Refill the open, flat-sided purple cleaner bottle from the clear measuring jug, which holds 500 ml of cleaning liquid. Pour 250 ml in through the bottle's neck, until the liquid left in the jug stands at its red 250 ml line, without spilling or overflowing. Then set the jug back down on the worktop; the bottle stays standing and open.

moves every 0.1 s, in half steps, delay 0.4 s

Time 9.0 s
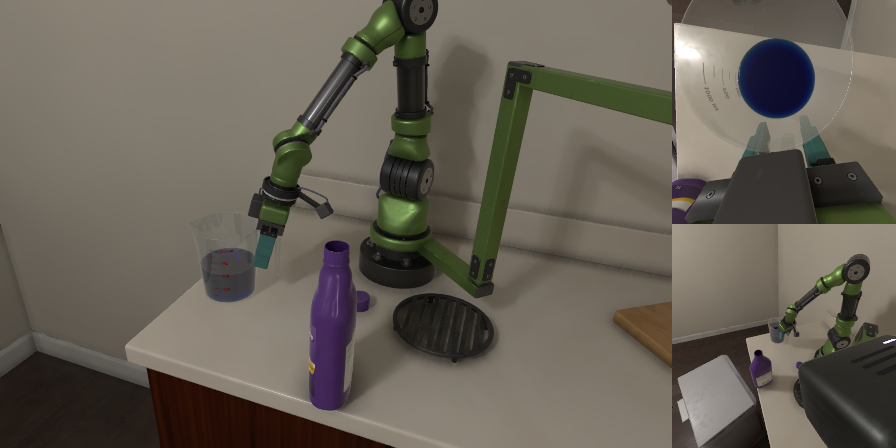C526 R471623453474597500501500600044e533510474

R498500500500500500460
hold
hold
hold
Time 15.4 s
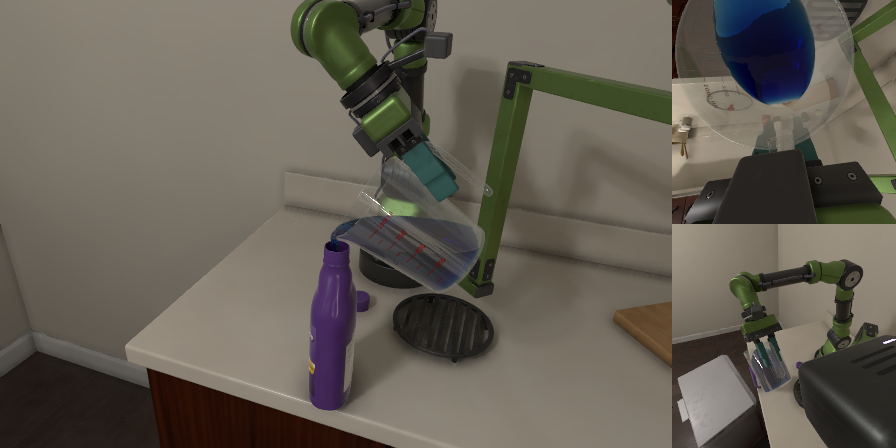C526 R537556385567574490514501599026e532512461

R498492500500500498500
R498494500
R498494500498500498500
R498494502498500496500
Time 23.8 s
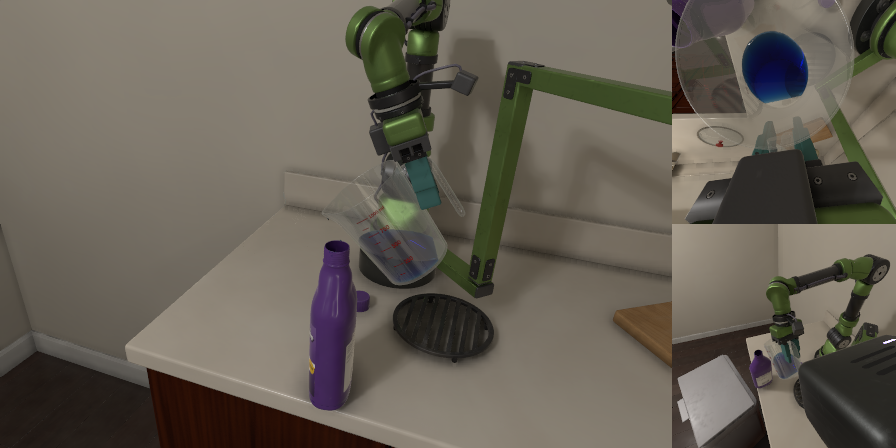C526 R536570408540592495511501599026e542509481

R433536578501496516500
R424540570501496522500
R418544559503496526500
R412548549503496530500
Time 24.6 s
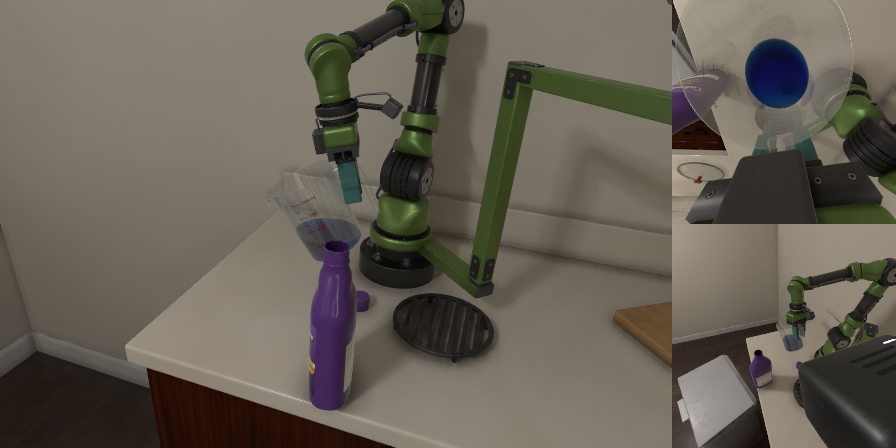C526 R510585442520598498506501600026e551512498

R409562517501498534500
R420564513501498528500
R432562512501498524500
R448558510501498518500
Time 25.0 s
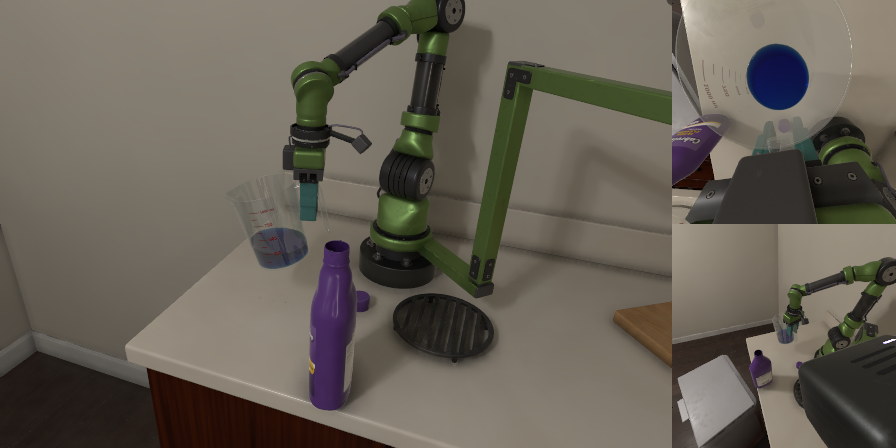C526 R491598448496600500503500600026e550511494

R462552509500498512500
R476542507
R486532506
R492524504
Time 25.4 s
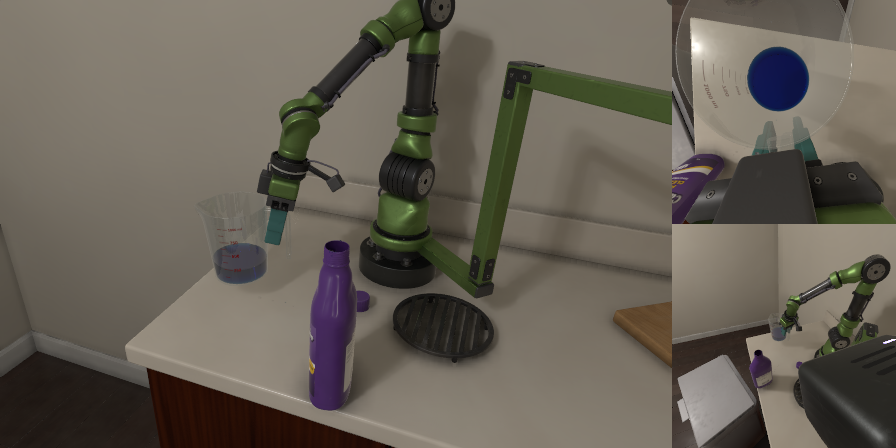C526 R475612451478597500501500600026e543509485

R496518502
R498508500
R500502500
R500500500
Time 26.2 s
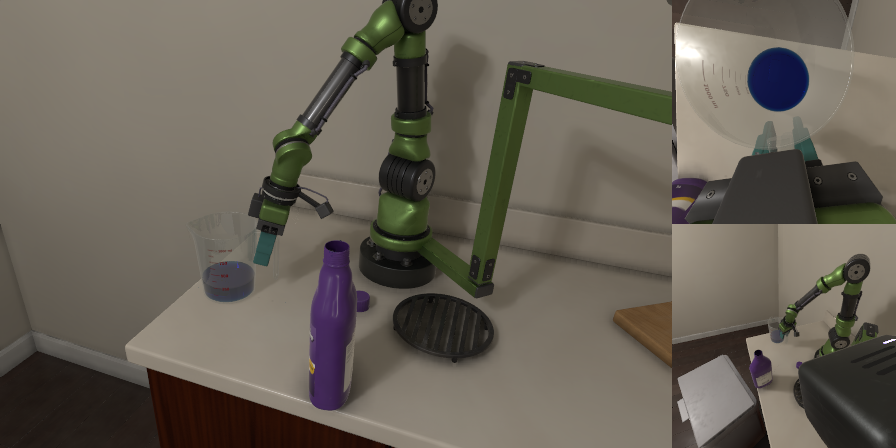C526 R471623453474597500500500600026e533510475

hold
R500502500500500502520
hold
hold
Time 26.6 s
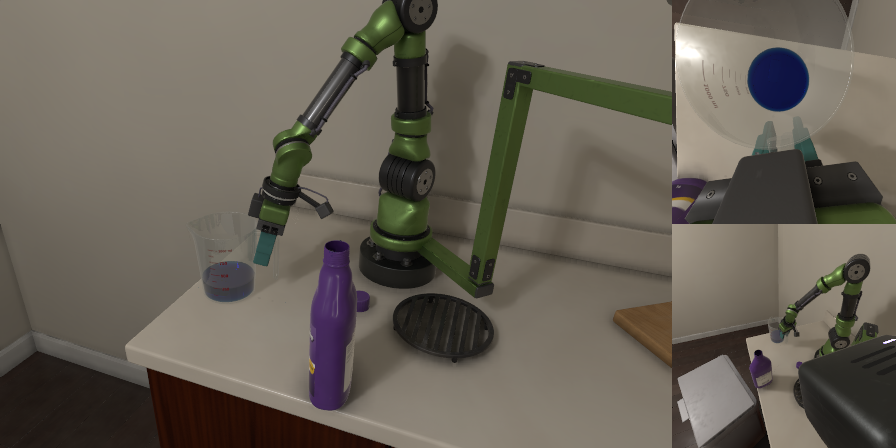C526 R471623453474597500500500600026e533510475

hold
hold
hold
R500498500500500500540
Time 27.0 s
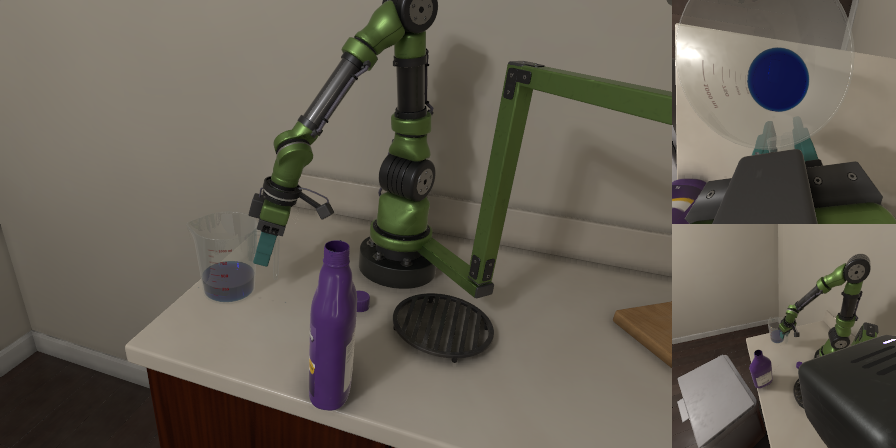C526 R471623453474596500500500600030e533510475

R502494500500500500540
R506484500500500500534
R516466499
R524450499
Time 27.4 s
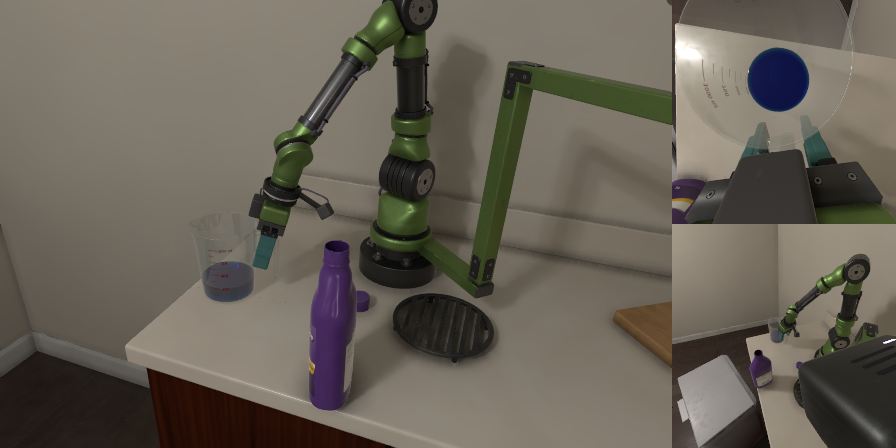C526 R471623453473596500500500600053e533510475

R530438501
R532432501
R530430499
R528434499e540514555
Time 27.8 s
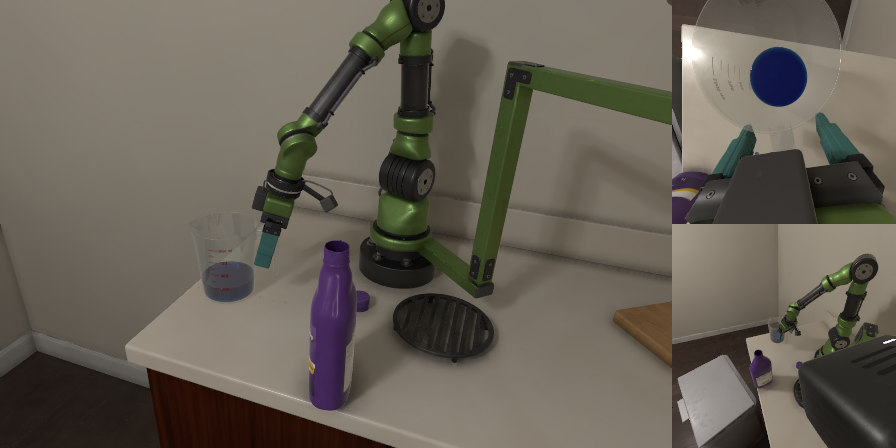C526 R473618453473596500500500600087e537509479

R526444501
R520456501
R512474500
R506486500
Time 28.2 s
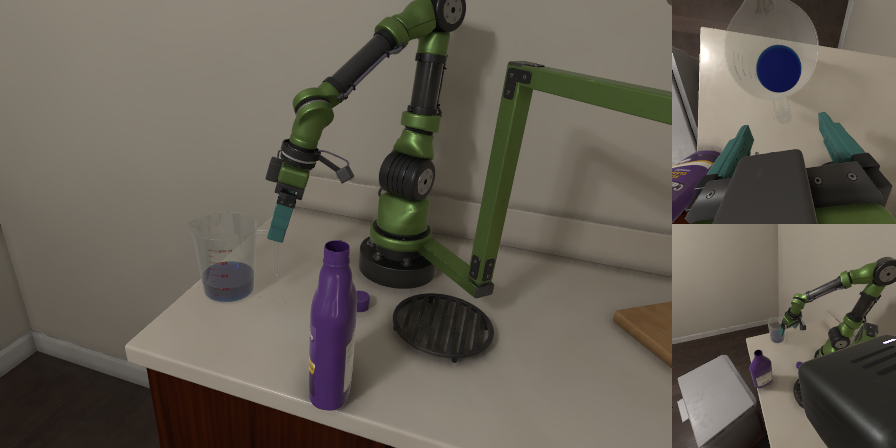C526 R479603453473596500500500600094e550511491

R502496500
hold
hold
hold
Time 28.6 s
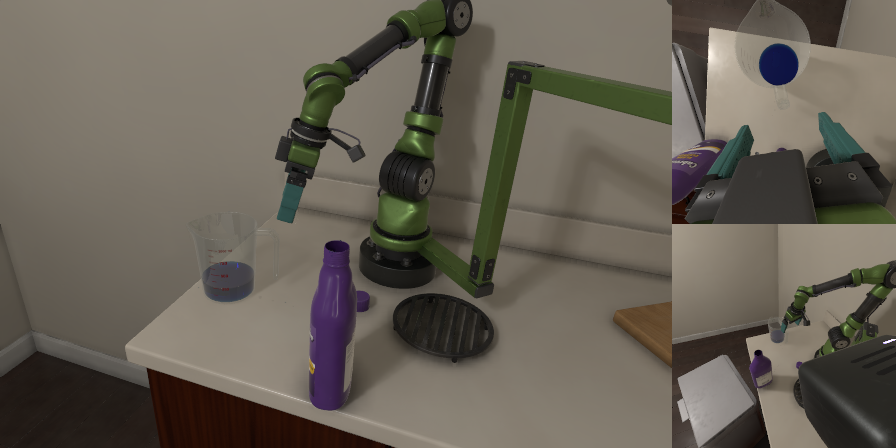C526 R483595453473596500500500600094e555513499

hold
hold
hold
hold
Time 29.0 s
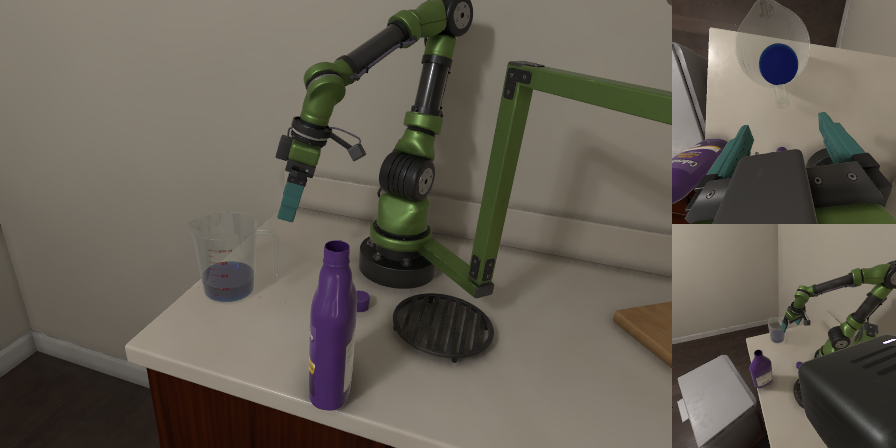C526 R483595453473596500500500600094e555513499

hold
hold
hold
hold
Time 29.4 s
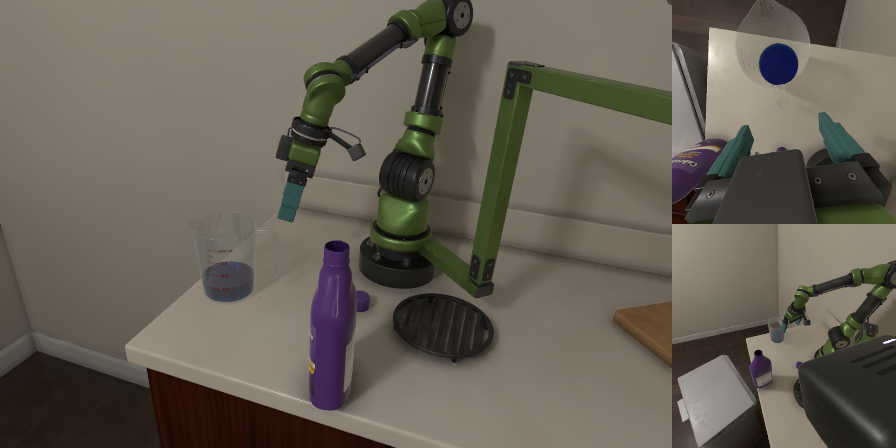C526 R483595453474596500500500600094e555513499

hold
hold
hold
hold
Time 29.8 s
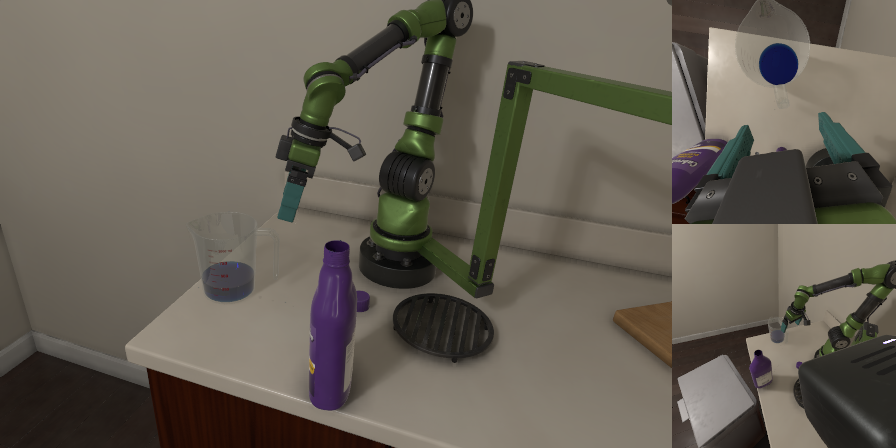C526 R483595453474596500500500600094e555513499

hold
hold
hold
hold
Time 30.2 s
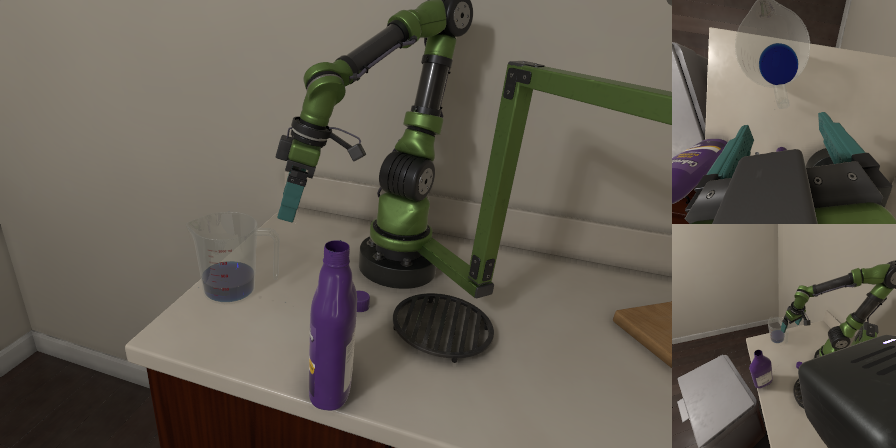C526 R483595453474596500500500600094e555513499

done
